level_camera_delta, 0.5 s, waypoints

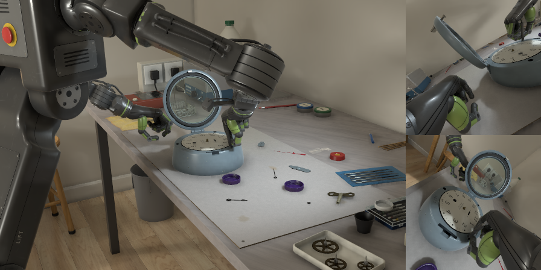R 65 488 1310, 6 99 11, -29 -9 95, 0, tips 18 37 106, 19 51 107, 7 44 65, -10 42 58, -22 41 53. L -151 529 1493, 36 93 -8, -88 31 -37, 3, tips 17 -34 107, 18 -60 107, 6 -43 74, -10 -40 66, -21 -39 59. Base. Camera 554, -1 33 94, 100 4 0

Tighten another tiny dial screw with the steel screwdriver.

R501504500500500500501t501506497i501495497m500501498r500501498l500500498 L500500500500500500501t500500500i500500500m500500499r500500500l500500500 B500500500
